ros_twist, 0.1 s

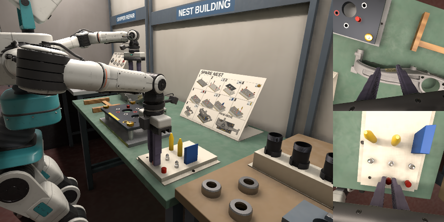R 377 -453 17, 0 0 -100, 6 -100 0, 16. L 581 202 179, 0 0 -100, -48 88 0, 44. Base. Camera 98 -1013 384, 48 83 -30, 87 -50 0

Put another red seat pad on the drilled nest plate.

right_twist: {linear: {x: 0.000, y: 0.000, z: 0.040}, angular: {x: 0.00, y: 0.00, z: 0.00}}
right_gripper: {position: 0.000}
left_twist: {linear: {x: 0.000, y: 0.000, z: 0.000}, angular: {x: 0.00, y: 0.00, z: 0.00}}
left_gripper: {position: 0.044}
cmd_vel: {linear: {x: 0.000, y: 0.000}, angular: {z: 0.00}}
